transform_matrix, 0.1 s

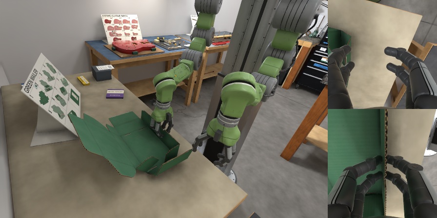R 451 -5 47, -3 0 -100, -100 0 3, 0, tips 18 -6 145, 18 10 147, -18 10 146, -18 -6 146. L 450 282 158, 0 0 -100, -20 98 0, 61, tips 18 11 142, 18 -66 146, -18 -66 147, -18 17 144. Base. Camera 869 490 611, -54 -63 -56, -80 59 9
right matrix: -0.002 -0.999 -0.032 0.451 -1.000 0.002 0.003 -0.005 -0.003 0.032 -0.999 0.047; gripper: 0.000; thumb: 0.018 -0.006 0.145; index: 0.018 0.010 0.147; middle: -0.018 0.010 0.146; ring: -0.018 -0.006 0.146
left matrix: -0.979 -0.201 -0.004 0.450 -0.201 0.979 0.002 0.282 0.004 0.002 -1.000 0.158; gripper: 0.061; thumb: 0.018 0.011 0.142; index: 0.018 -0.066 0.146; middle: -0.018 -0.066 0.147; ring: -0.018 0.017 0.144
base: 0.000 0.000 0.000

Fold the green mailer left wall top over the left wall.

right matrix: 0.000 -0.999 -0.037 0.450 -1.000 0.000 0.001 -0.006 -0.001 0.037 -0.999 0.041; gripper: 0.001; thumb: 0.018 -0.007 0.145; index: 0.018 0.011 0.146; middle: -0.018 0.010 0.145; ring: -0.018 -0.007 0.146
left matrix: -0.994 0.112 -0.006 0.457 0.112 0.994 0.001 0.253 0.006 0.000 -1.000 0.162; gripper: 0.094; thumb: 0.018 0.058 0.147; index: 0.018 -0.053 0.147; middle: -0.018 -0.054 0.146; ring: -0.018 0.025 0.147
